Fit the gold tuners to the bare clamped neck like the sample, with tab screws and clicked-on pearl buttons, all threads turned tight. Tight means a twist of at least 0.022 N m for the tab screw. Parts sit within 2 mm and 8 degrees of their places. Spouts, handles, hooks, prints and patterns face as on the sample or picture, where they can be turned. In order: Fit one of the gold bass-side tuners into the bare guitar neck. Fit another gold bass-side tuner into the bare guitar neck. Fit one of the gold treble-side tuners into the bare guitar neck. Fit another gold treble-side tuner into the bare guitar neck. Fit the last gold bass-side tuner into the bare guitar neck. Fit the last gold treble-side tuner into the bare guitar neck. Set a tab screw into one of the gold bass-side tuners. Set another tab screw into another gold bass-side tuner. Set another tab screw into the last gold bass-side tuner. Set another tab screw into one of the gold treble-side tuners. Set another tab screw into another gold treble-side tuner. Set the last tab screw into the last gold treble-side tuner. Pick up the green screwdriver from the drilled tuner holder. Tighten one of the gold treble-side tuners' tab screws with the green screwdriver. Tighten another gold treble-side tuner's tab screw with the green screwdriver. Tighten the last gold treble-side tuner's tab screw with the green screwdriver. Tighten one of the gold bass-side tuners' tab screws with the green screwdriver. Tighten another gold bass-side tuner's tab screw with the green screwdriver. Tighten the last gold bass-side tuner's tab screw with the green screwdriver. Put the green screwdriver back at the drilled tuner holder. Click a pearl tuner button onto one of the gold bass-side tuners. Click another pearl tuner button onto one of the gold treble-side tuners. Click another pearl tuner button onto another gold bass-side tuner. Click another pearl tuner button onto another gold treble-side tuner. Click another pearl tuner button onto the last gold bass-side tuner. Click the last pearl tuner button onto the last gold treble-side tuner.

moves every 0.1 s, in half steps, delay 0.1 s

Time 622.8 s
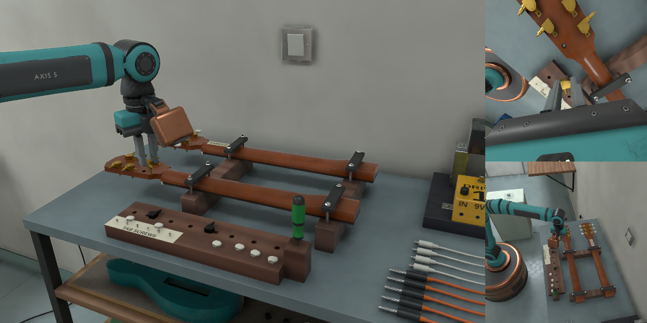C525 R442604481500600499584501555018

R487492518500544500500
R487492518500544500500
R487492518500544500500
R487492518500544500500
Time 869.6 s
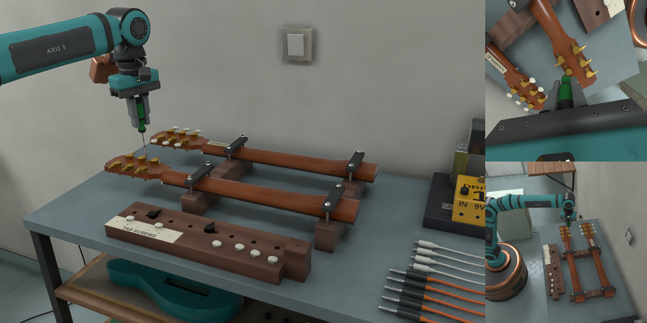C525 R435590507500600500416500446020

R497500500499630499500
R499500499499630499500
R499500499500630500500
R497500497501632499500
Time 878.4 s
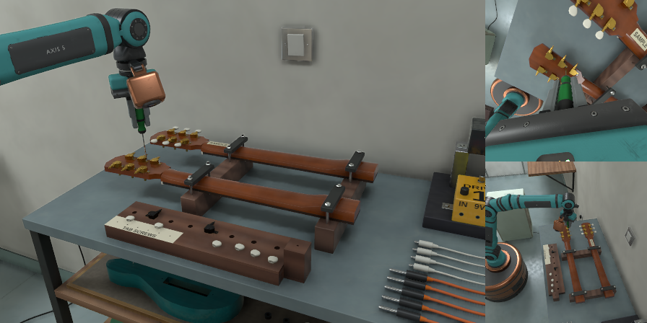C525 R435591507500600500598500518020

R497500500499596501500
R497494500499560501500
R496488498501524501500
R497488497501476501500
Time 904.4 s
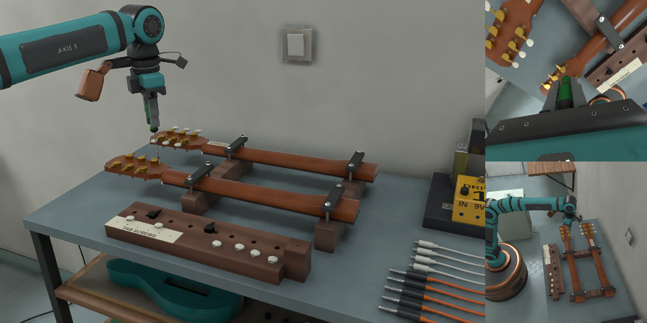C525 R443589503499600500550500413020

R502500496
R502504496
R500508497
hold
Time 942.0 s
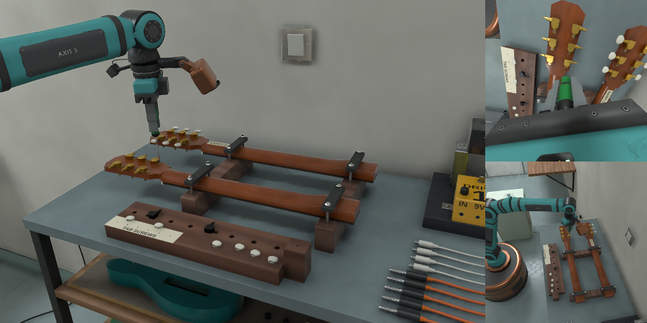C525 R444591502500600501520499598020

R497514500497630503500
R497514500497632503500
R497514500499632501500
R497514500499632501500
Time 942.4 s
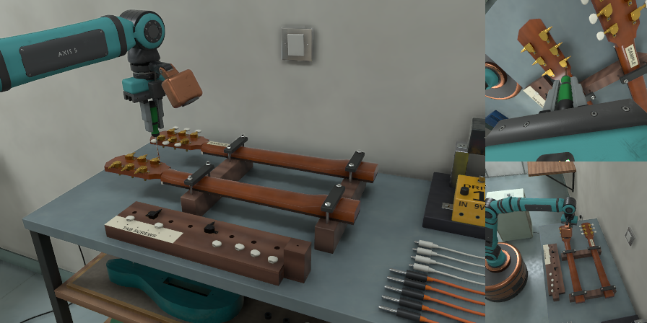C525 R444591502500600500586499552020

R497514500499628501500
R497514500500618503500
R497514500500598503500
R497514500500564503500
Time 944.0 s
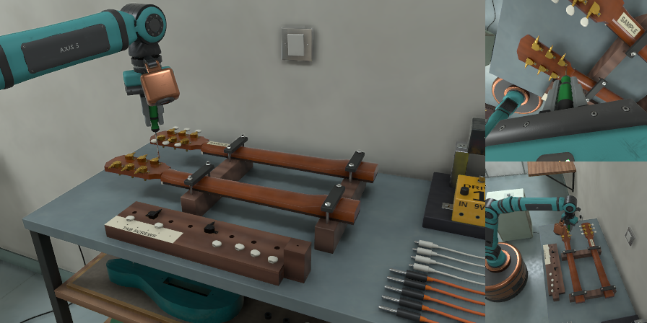C525 R444588502499600499585501552020

R500498494501370499500
R500496494501370499500
R500496494500372500500
R503494494500378500500
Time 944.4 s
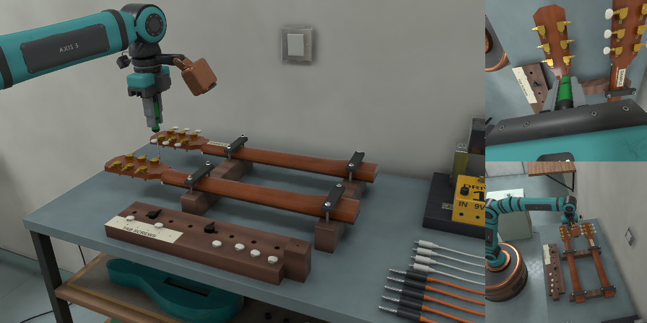C525 R445588501500600499519501598020

R509480486500412500500
R521466472501446499500
R542460448503464500500
R564468427503464500500
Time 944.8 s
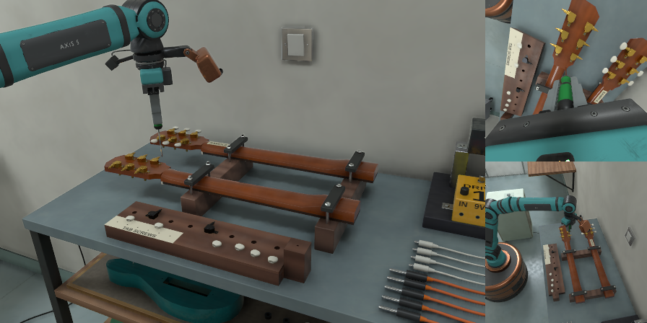C525 R449584497500600500474501596020

R575482414500460500500
R580492410499456499500
R579498408499456499500
R579498408500456500500
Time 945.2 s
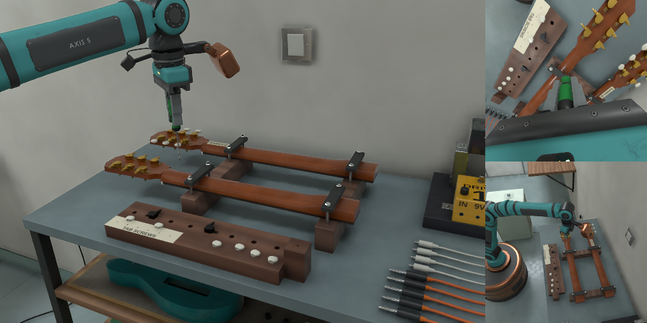C525 R464582481500600500448500586020

R579500408500456500500
R580500410499456499500
R580500410499456499500
R579498408499456499500
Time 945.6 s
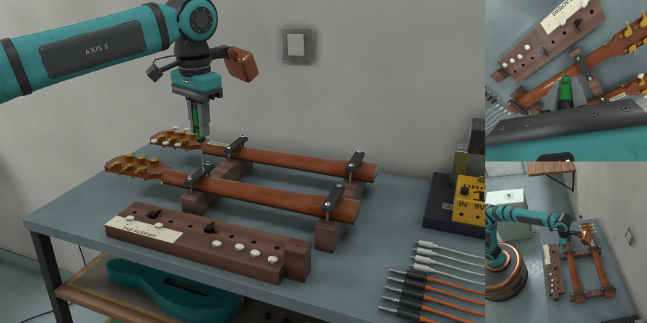C525 R479582464500600500426500568020

R579500408500456500500
R579500408500456500500
R580500410500456500500
R579498408499456499500
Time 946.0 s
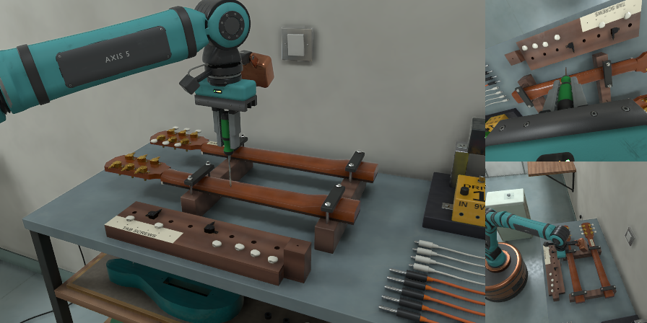C525 R494583447500600500410500544020

R579500408499456499500
R579502408499456499500
R578504411500456500500
R577512412500456500500
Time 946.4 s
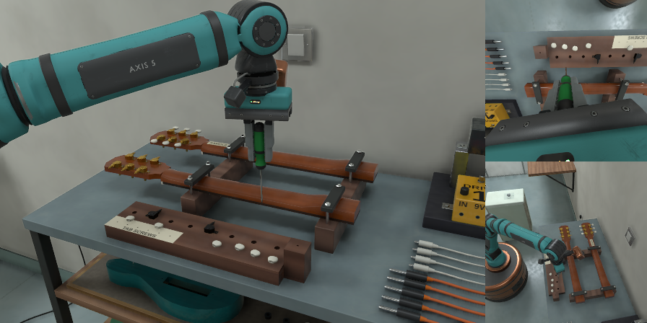C525 R510584431500600500401500517020

R567520422500462500500
R553528437499468499500
R531530460499478499500
R515528481
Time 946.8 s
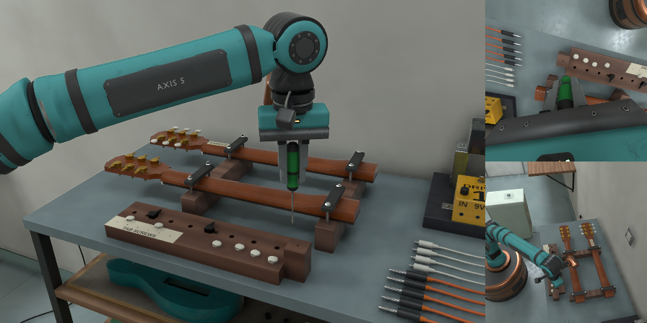C525 R521589419500600500400500495020

R502516493500496500500
hold
hold
hold
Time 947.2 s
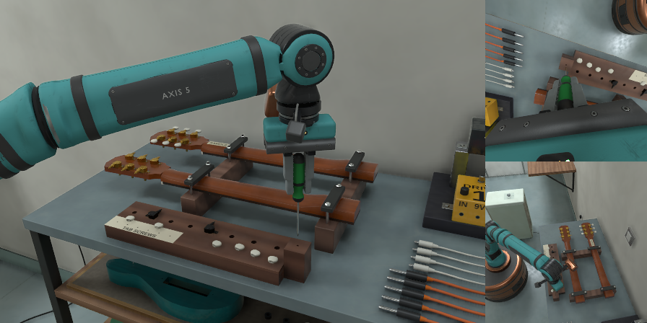C525 R521591418500600500400500493020

R497508497
R497518497
R497522497
R497518500
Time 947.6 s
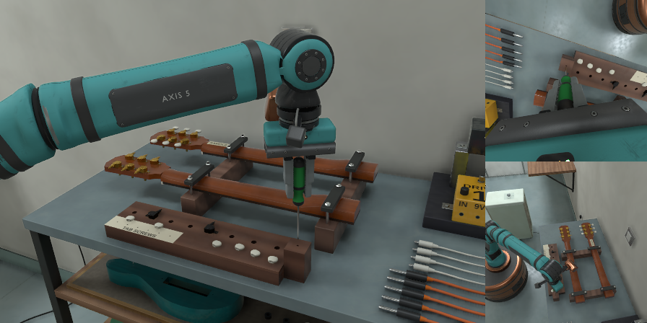C525 R521594418500600500400500494020

R497514500
R497514500
hold
hold
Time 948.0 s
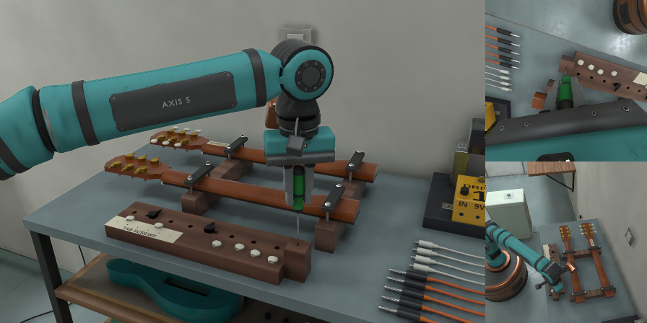C525 R521597418500600500400500494020

hold
R499512499
R499528499
R497544500
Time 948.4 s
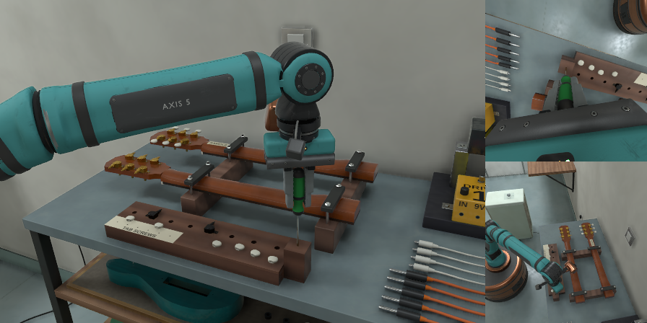C525 R521600418500600500400500494020

R496550498
R496546498
R496538498
R499526499
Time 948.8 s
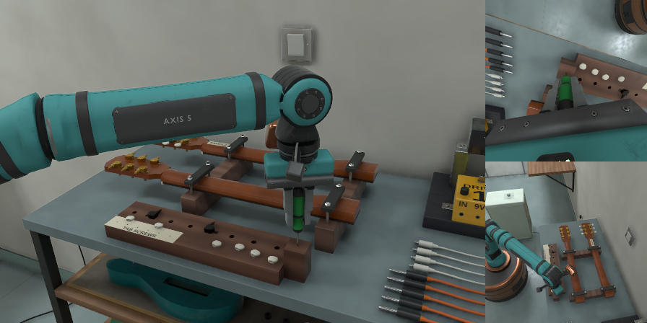C525 R521609418500600500400500494020

R497514500500498500516
hold
hold
hold
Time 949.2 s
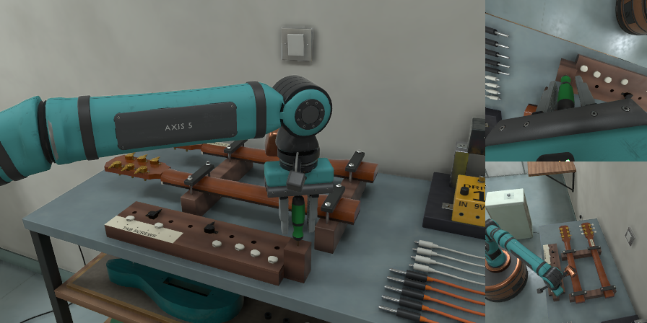C525 R521611418500600500400500493036

R499498499
hold
hold
hold
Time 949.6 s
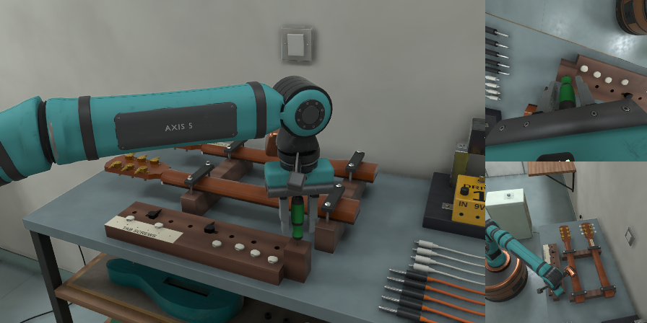C525 R521612418500600500400500493036

R496476498
R496452498
R497420500
R496404498
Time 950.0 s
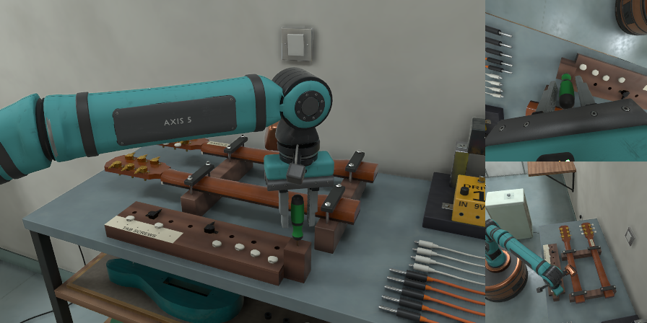C525 R521604418500600500400500493036

R489412500499490499500
R477432499496480498500
R465464500493470498500
R459488500493464498490
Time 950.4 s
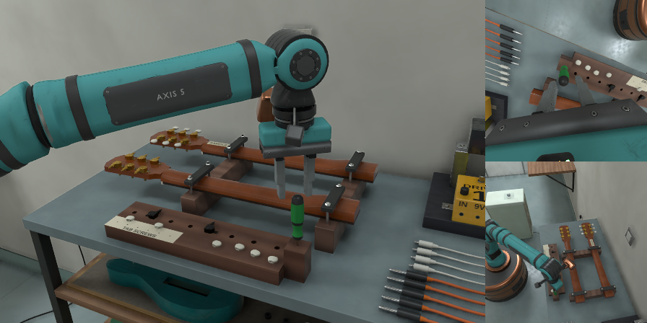C525 R518592418501600498402501482036

R455504498493460498500
R455512501492458497500
R459528500492458497500
R465546500492458497500
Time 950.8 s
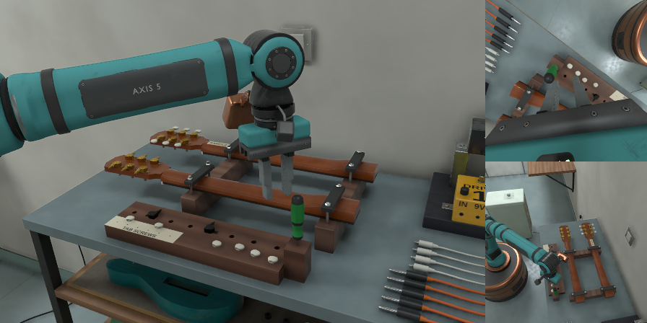C525 R510594418504600494410501457026

R477564499493460495500
R489576500493460495500
R500580500495460494500
R504578499495460494500
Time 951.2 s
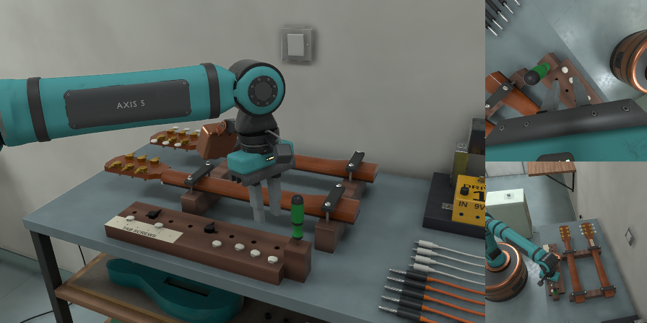C525 R508608418509599491424501435026

R507568499496464496500
R507556499496470496500
R507540499497478497500
R504526499497486497500
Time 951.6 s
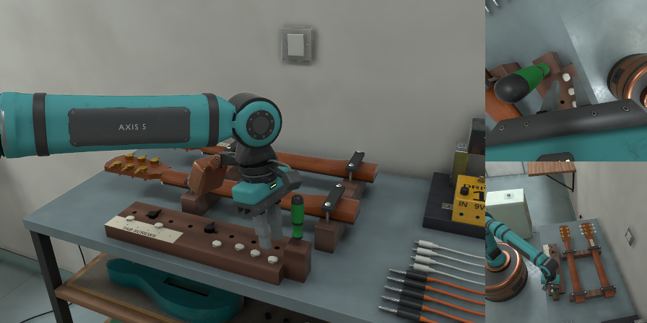C525 R510620418513599490439500421026

hold
R499502499
hold
hold
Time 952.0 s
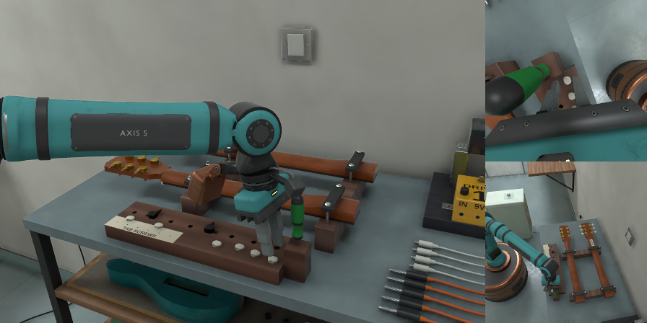C525 R510622418514598490441500419026

R496508498
R496520498
R496524498
R497522497
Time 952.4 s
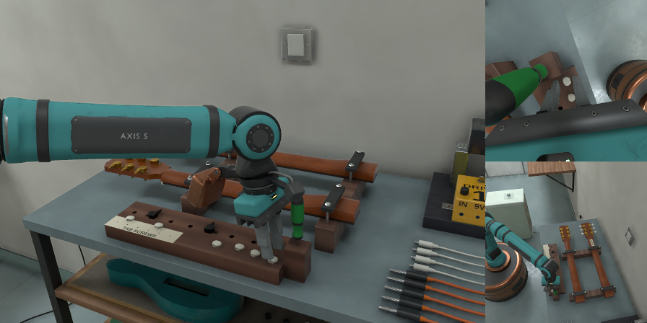C525 R510625418514598490441500419026

R497514497
R499510499
hold
hold
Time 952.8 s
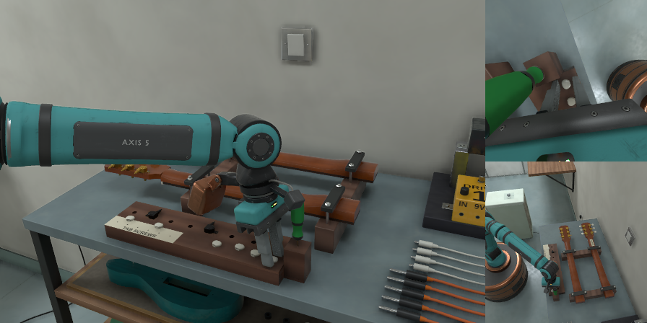C525 R510628418514598490441500419026

hold
R497498500500500500494
hold
R497498500500500500494
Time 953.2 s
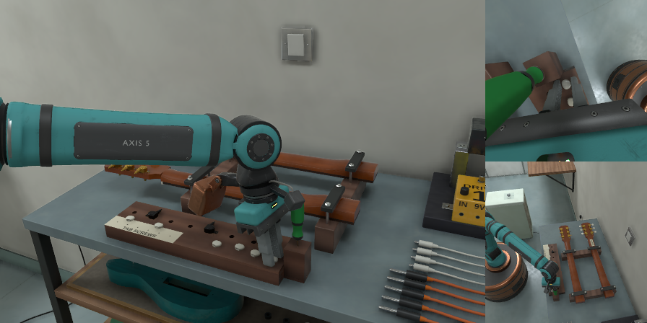C525 R510628418514598490441500419020

hold
R497498500501500499494
hold
hold
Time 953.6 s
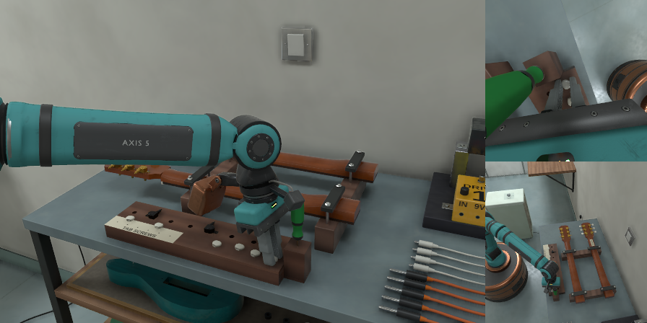C525 R510627418515598490441501419015

hold
R499490499500498500500
R497480500500494500500
R497466508500488500500
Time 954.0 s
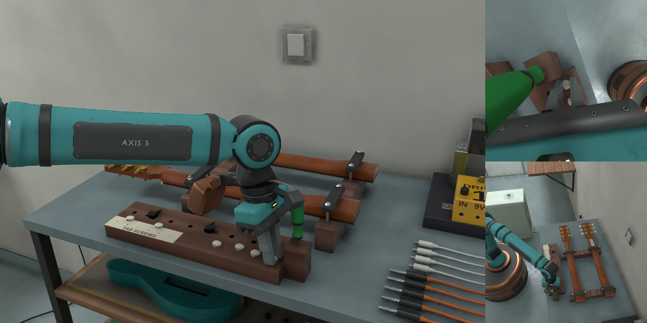C525 R510627418515598490442501418015

R498462518500480500500
R500470535500470500500
R501484548500462500500
R501498557500456500500
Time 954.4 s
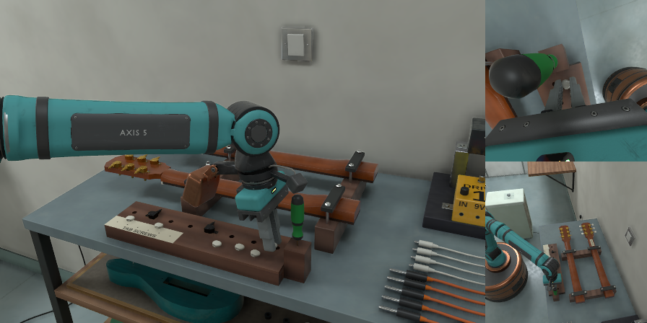C525 R510622424516598493457500410015

R499506558500456500500
R500514550500462500500
R500514538501470499500
R499516525501480499500
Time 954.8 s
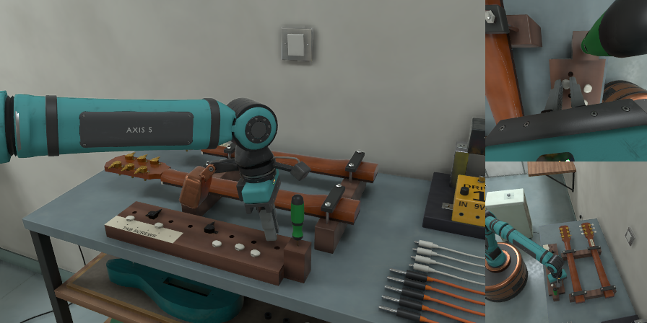C525 R511624433517598497481500402015

R497516514500486500500
R497514506
R499508501500498500511
R497502500
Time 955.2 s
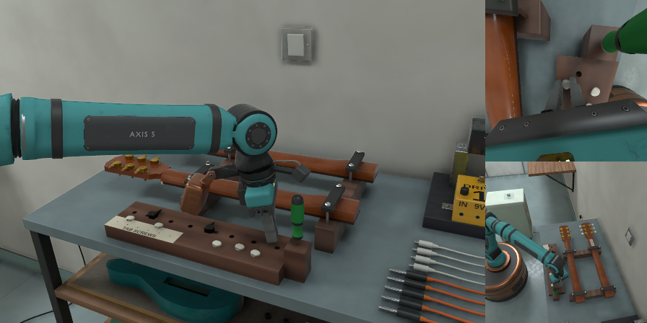C525 R511627435517598498487500401017

hold
hold
R499498499
hold
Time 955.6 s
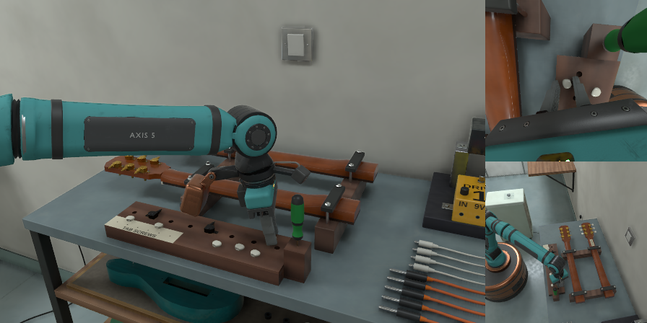C525 R511627435517598498487500401026

hold
hold
R499486499500504500500
R499478499501510501500
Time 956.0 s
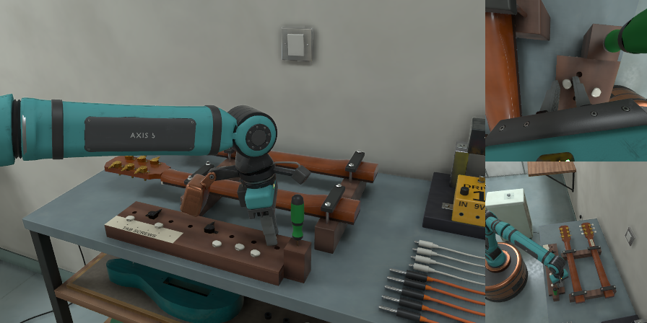C525 R511627435517599498486500401026

R497476500501522501500
R497482500501532504500
R497488500501540504500
R499490499503542506503
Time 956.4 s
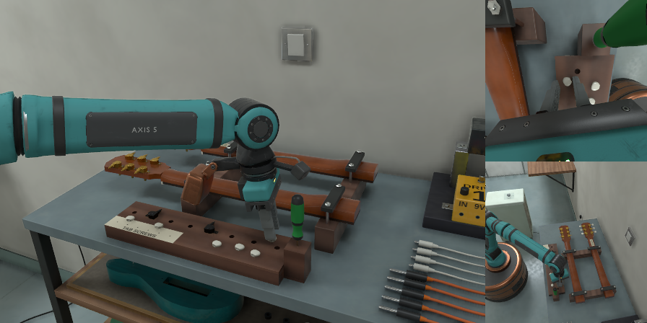C525 R511624436514599496469500405026

R497490497501542504500
R496490498503542506500
R497490500503544503500
R497488500504544504500
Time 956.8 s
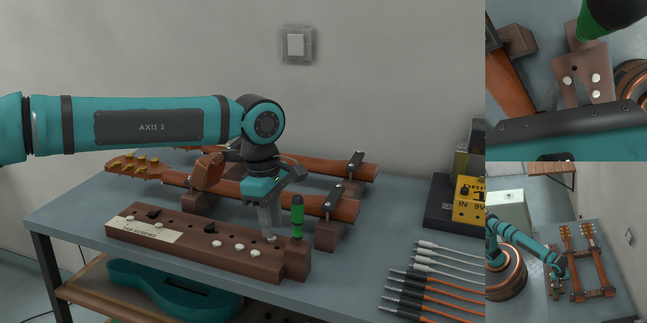C525 R511623435509599494444500417029

R497490500504542504500
R496490498504542504500
R497490500503542503500
R496490498504542502500
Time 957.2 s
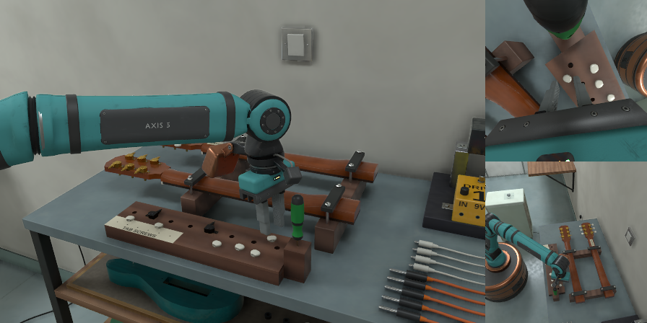C525 R511621435505600494423500436029

R497490500504542502500
R496490498506542503500
R497492500506542503500
R497494500504542502500
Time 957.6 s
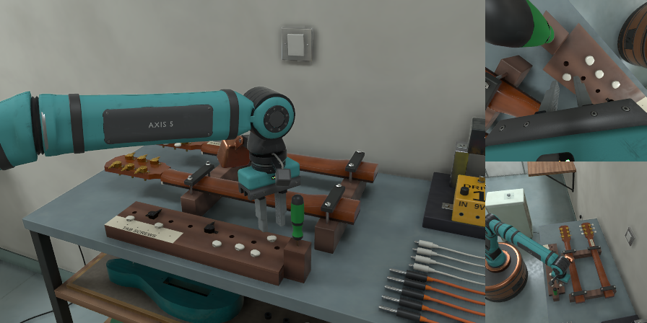C525 R511620436502600496409500459029

R497498500506542500500
R494502500506542500500
R496504498506538500500
R497502500503532500500
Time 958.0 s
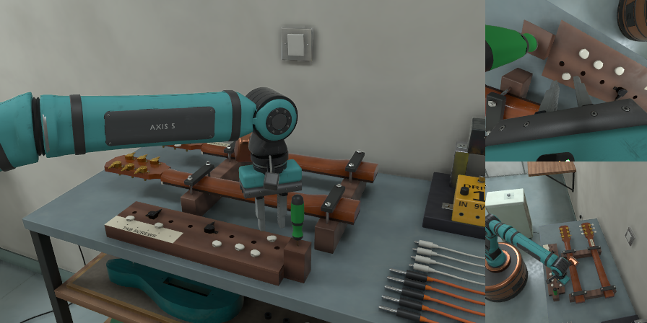C525 R510621436500600499401500485029

R499502499503522500500
R499502499503512500500
R497500497501506499500
hold
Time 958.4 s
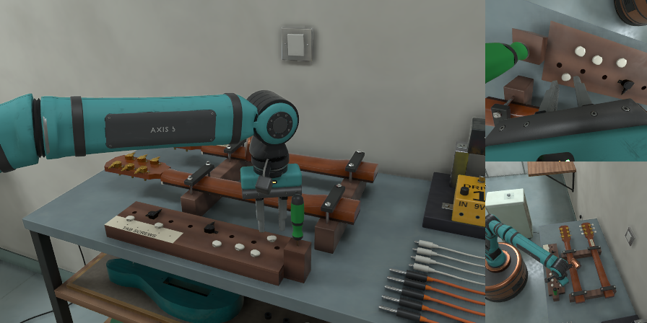C525 R510622436500600500400500496029

R497496500
hold
hold
R496508498500500500495
